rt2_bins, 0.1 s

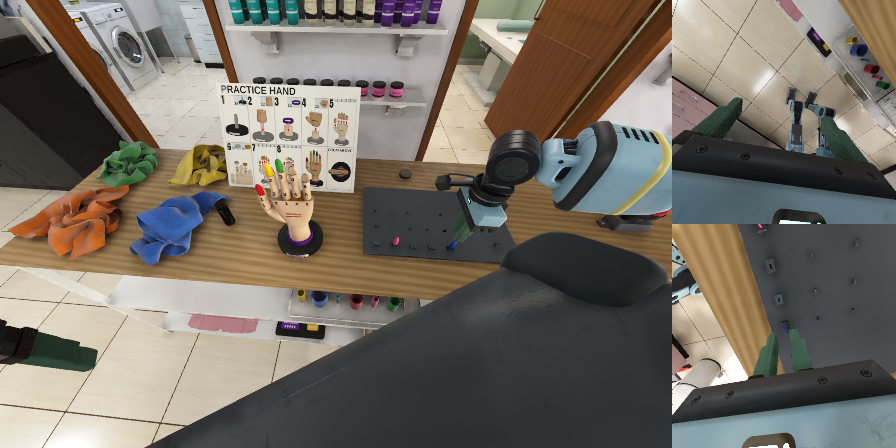R 352 -430 883, 0 0 -100, 88 -48 0, 18. L 327 263 1033, 0 0 -100, 0 -100 0, 110. Base. Head -24 51. Camera 180 -31 1312, 57 -26 -78, -41 -91 0

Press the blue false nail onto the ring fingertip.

0 128 128 127 128 128 128 214 128 128 128 128 128 128 0 128 128 128 128 128
